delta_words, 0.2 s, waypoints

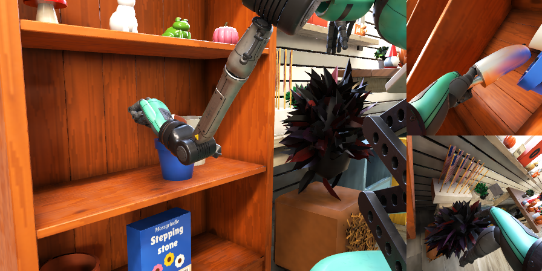R 409 -109 1080, 0 100 0, 1 0 100, 96, tips 15 -12 123, 21 106 124, 4 106 125, -13 107 122, -28 104 102. L -164 94 824, -78 31 54, 5 90 -44, 0, tips 64 -96 79, 22 -37 60, 5 -41 66, -12 -41 59, -29 -45 51. Camera 660, 0 15 99, 100 1 0

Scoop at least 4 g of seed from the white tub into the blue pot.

R right 0 L right 6 up 9 near 3 tipnear 1 ccw 1 tipleft 8t501501501i500499500m500498497r500499498l500500500
